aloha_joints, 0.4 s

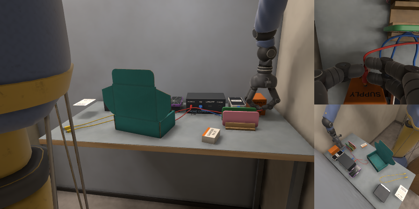R joints 62 103 -107 80 -46 13 16, 244 -1015 46, 1 0 -100, 57 82 0, 1, tips 0 -16 159, 15 6 160, -15 11 161. Torso joints 846. Base. Camera -478 -249 400, 90 -31 -31, -34 -94 -5
[1.076, 1.794, -1.863, 1.394, -0.802, 0.221, 0.284, 0.01, 0.000, -0.016, 0.159, 0.015, 0.006, 0.160, -0.015, 0.011, 0.161, 0.846, 0.000, 0.000, 0.000]

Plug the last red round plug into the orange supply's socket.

[1.075, 1.788, -1.862, 1.387, -0.801, 0.223, 0.285, 0.00, 0.000, -0.011, 0.156, 0.015, 0.002, 0.159, -0.015, 0.006, 0.159, 0.846, 0.000, 0.000, 0.000]
